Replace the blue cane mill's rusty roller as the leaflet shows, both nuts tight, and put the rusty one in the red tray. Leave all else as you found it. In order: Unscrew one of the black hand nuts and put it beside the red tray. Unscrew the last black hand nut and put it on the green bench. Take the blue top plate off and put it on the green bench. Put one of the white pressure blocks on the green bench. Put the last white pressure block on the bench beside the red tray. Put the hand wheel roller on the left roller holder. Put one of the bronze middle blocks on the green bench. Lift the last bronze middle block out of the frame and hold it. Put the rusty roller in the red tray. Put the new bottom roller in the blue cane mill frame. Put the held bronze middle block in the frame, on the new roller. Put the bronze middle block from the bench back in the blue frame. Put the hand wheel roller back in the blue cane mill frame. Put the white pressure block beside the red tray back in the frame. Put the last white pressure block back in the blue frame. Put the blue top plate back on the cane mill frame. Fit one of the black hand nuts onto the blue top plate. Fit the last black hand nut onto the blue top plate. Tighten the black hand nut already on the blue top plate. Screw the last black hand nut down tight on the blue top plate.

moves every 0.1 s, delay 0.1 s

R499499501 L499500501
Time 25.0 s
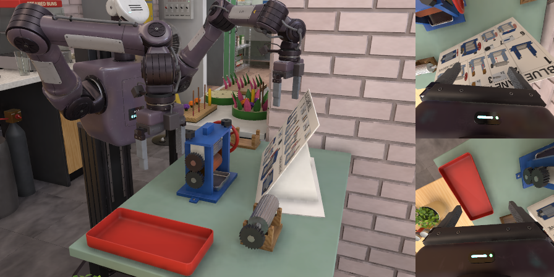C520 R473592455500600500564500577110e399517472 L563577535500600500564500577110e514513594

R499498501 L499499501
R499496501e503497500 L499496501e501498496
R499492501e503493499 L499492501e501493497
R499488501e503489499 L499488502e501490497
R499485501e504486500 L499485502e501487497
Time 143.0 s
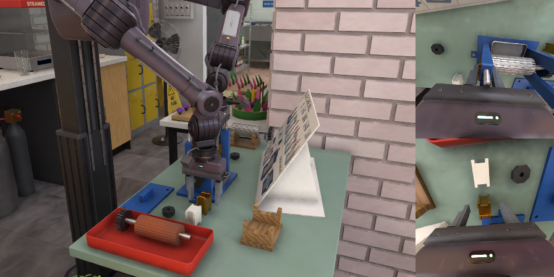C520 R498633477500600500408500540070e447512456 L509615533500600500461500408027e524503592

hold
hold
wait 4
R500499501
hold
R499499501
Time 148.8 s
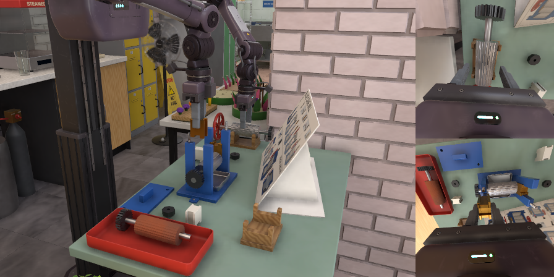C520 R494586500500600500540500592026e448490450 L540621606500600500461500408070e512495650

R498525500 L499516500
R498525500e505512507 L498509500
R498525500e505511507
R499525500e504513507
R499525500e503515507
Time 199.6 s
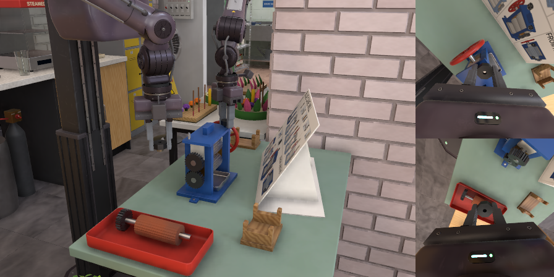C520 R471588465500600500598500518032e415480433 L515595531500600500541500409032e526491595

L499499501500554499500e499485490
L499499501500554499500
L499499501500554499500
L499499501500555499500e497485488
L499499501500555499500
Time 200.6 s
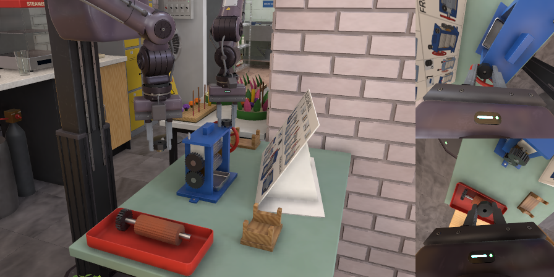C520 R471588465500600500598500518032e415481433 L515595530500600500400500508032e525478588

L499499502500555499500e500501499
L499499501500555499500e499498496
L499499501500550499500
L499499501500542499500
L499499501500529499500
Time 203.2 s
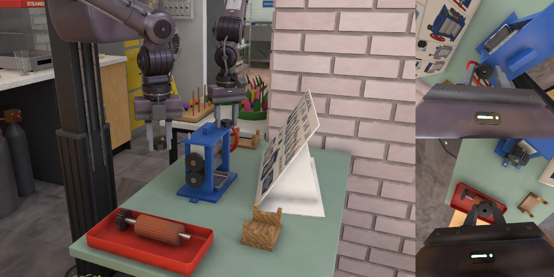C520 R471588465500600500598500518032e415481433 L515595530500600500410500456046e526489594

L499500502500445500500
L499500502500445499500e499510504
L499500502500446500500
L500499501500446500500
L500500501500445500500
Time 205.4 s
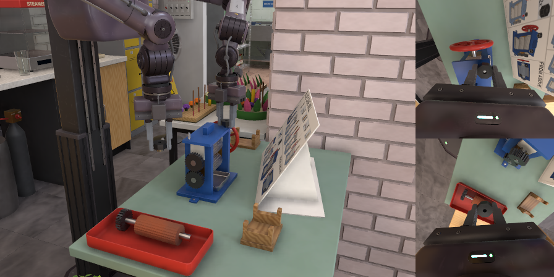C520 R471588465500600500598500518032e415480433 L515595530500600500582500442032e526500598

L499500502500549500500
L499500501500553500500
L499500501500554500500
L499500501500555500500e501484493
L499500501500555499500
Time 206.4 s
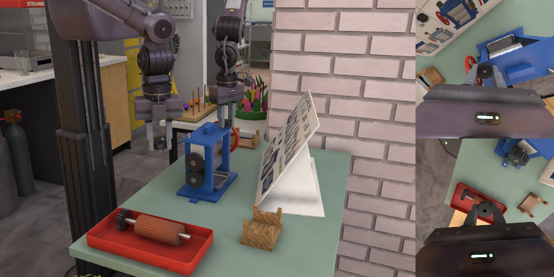C520 R471588465500600500598500518032e416480433 L515595531500600500418500443032e526486592

L499500501500543499500
L499500501500530499500
L499500501500515499500
hold
hold
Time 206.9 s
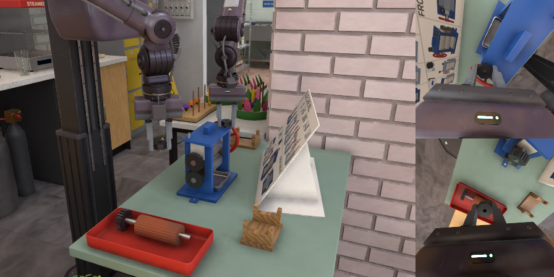C520 R471588465500600500598500518032e416480433 L515595531500600500400500503032e526481589

L499500501500511499500
L499500501500520499500
L499500501500522499500
L499500501500519499500
L499500501500512499500
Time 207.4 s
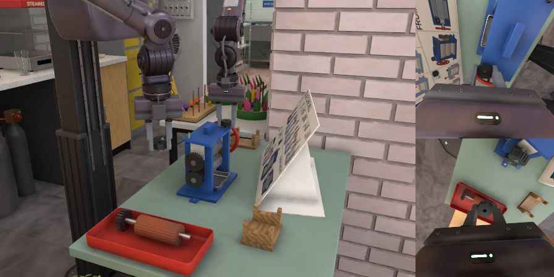C520 R471588465500600500598500518032e415480433 L515595531500600500404500527032e525479588

L499500501500506499500
hold
hold
L499500501500511499500e500503499
L499500501500520499500
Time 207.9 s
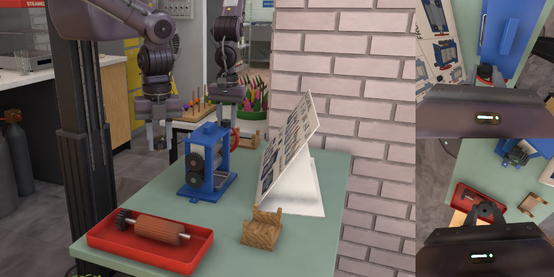C520 R471588465500600500598500518032e415480433 L515595531499600500405500533032e525478588

L499500501500522499500
L499500501500520499500
L499500501500513499500
hold
hold
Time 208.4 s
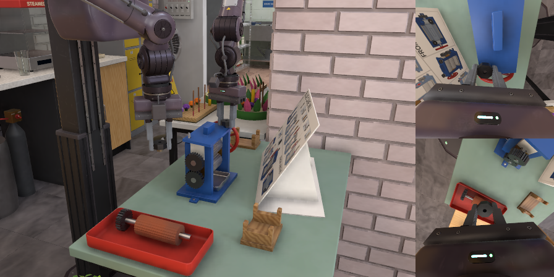C520 R471588465500600500598500518032e415480433 L515595531499600500418499558032e525477587

L499500501499513499500e500503499
L499500501499521499500e501506502
L499500501499523499500
L499500501500524499500
L499500501500519499500
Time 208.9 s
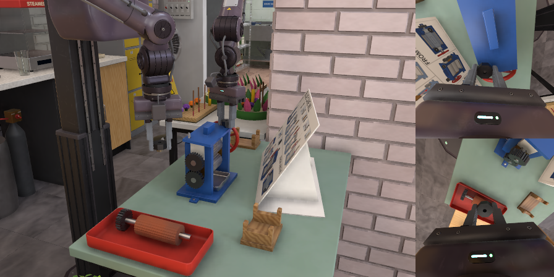C520 R471588465500600500598500518032e416480433 L515595531500600500429500570033e525479588

hold
hold
hold
L499500501499507500526
hold
hold
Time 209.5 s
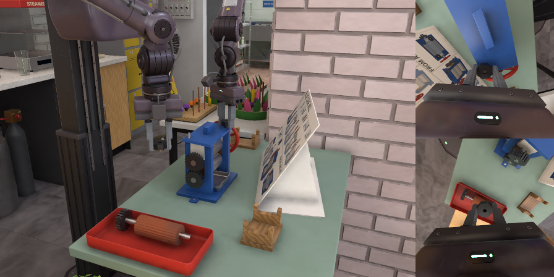C520 R471588465500600500598500518032e416480433 L515595530500600500437500578034e525478587

L499500501500506499500
hold
hold
L500491502
L499477502
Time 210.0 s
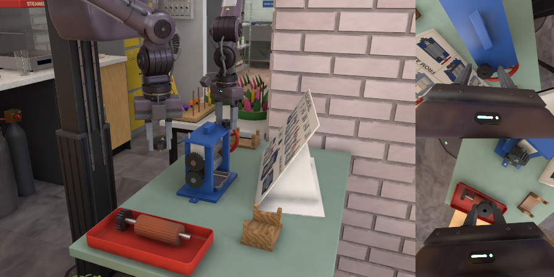C520 R471588465500600500598500518032e415480433 L515596530500600500441500581060e525477586

R502497508 L500468508
R506494518 L501467520
R511491531 L501476534
R517488542 L502491546e504499547
R520487549 L502501553e503515556
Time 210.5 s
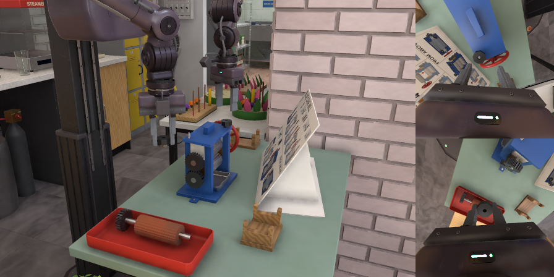C520 R473586471500600500598500518032e421480435 L516581538501600500441501581060e525468598

R521486551 L503504555e499525563
R520489550 L503504554e493522560
R518493548 L501503551e487516555
R513502537 L500502542e484515547
R506513520 L499501530e487509531
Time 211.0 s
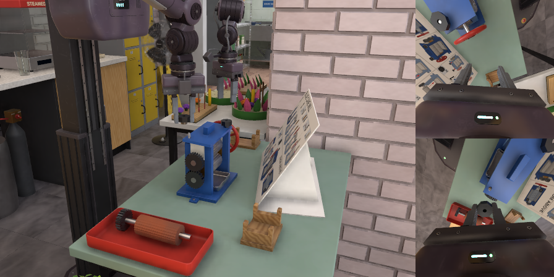C520 R486581500500600500598500518032e447480448 L518583569500600499441501581060e520479636

R502516507 L499500516
R500512499 L499500505
R499509498
R499506499
R498504501
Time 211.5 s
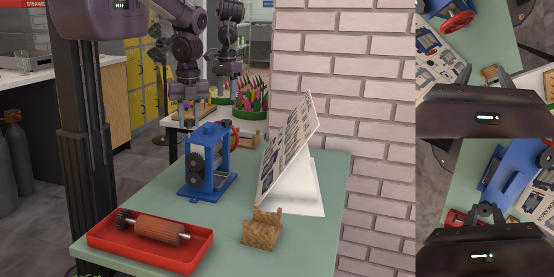C520 R487587503500600500598500518032e449484450 L518584575500600500441500581060e518480641

R498502501
hold
hold
hold
hold
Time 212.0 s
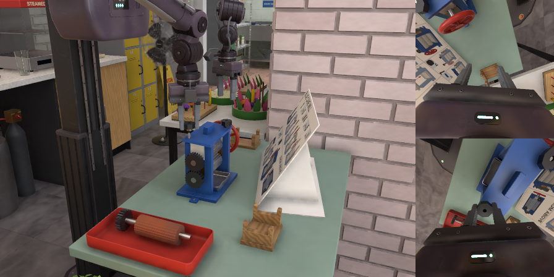C520 R487589504500600500598500518032e449485451 L518584576500600500441500581060e518480641

hold
R498499498 L499499499
hold
L498499499
hold
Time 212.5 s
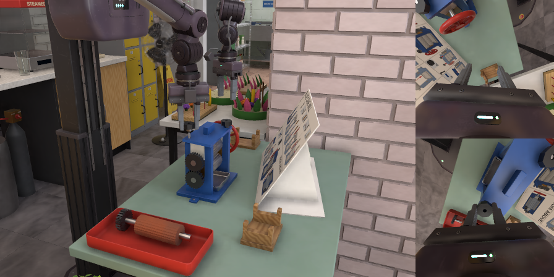C520 R487589503500600500598500518032e449485450 L518583575500600500441500581060e518479641

hold
R499501500
R499502500
R498503500
R498503499
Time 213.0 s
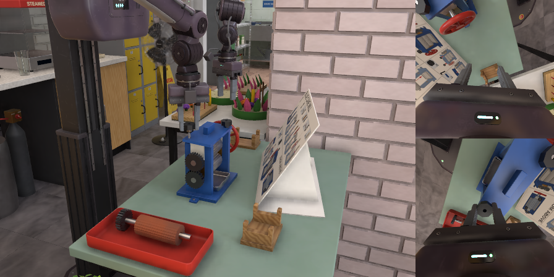C520 R487589503500600500598500518032e449485450 L518583575500600500441500581060e518480641

R499503499
R499503500
R499503500
R498502500
R498501500
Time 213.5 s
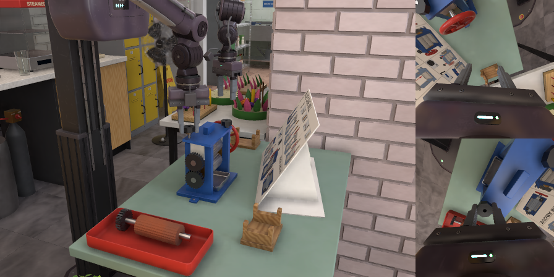C520 R487591503500600500598500518032e449486451 L518583575500600500441500581060e518480641

hold
hold
R498506499
R498512499500503500500
R499509500500518500500
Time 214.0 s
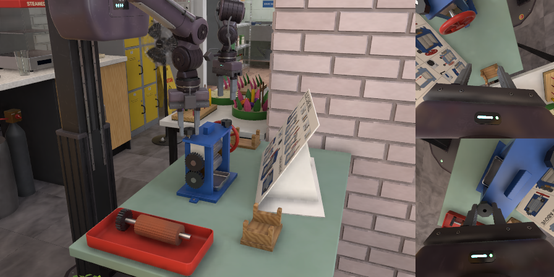C520 R487594503500600500599500517032e449487451 L518583575500600500441500581060e518479641

R499504500500536500500
R499504500500548500500
R499504500500554500500
R499504500500556500500
R499504500500556500500
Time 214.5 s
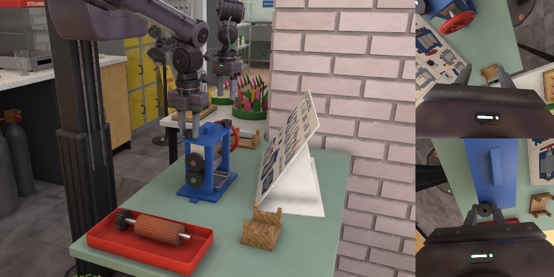C520 R487594503500600500582500443032e448493450 L518583575500600500441500581060e518480640

R499504500500557500500e496513499
R499504499500557500500e496512499
R499504499500556500500e499505500
R499503499500556500500e500503501
R499503499500557500500e500503501
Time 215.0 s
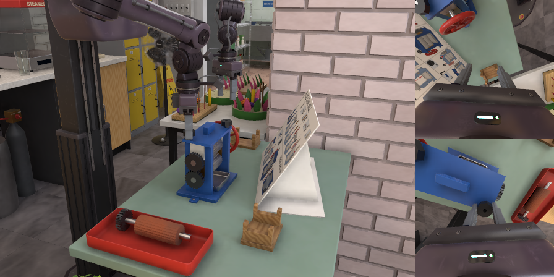C520 R487594503500600500492500400032e446498449 L518583575500600500441500581060e518480640

R499503499500557500500e501501501
R499503499500556500500
R499503499500556500500e501501501
R499503499500557500500e502499502
R499503499500557500500e502497501
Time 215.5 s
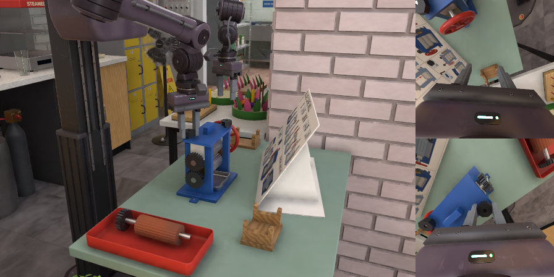C520 R487594503500600500409500459032e445499449 L518583575500600500441500581060e518480640

R499503499500556500500
R499503499500557500500e501501501
R499503499500557500500e501500501 L499499499
R499503499500556500500e502500502
R499503499500556500500e501501501
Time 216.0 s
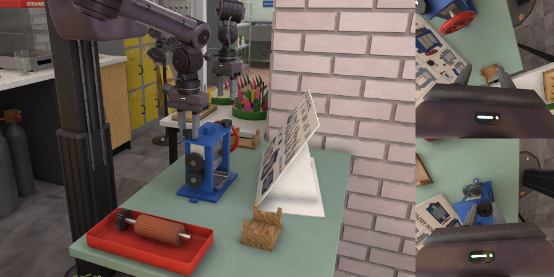C520 R487594503500600500420500559032e446498449 L518583575500600500441500581060e518480640

R499503499500557500500e500504501
R499503499500557500500e501501501
R499503499500555500500
R499503499500548500500
R499503499500539500500e498509501
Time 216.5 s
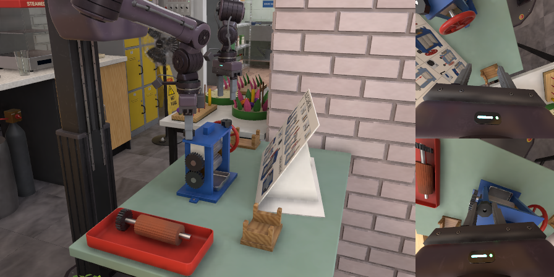C520 R487594503500600500510500600032e445499449 L518583575500600500441500581060e518480640

R499503499500522500500
R499503499500508500500
hold
hold
R499503499500500500514
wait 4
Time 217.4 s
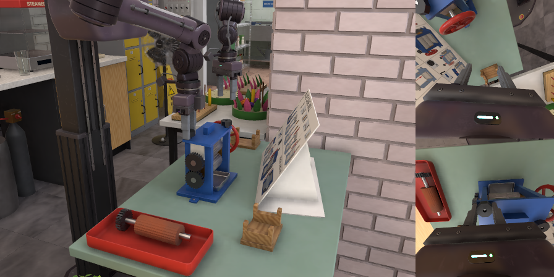C520 R487594503500600500536500593032e444501449 L518583575500600500441500581060e518480640

hold
hold
hold
R498499500500498500500
R498499500500484500500
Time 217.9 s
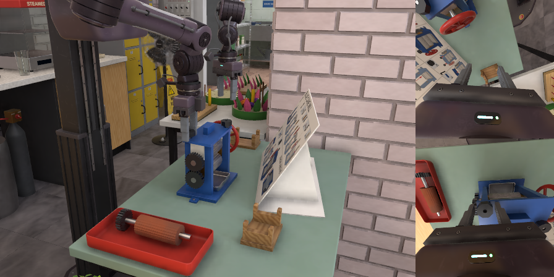C520 R487595503499600500535500593046e444501449 L518583575500600500441500581060e518480640

R499499500500467500500
R499499500500455500500e506489502
R498499500500449500500
R499499500500447499500
R499499500500446499500e505488502
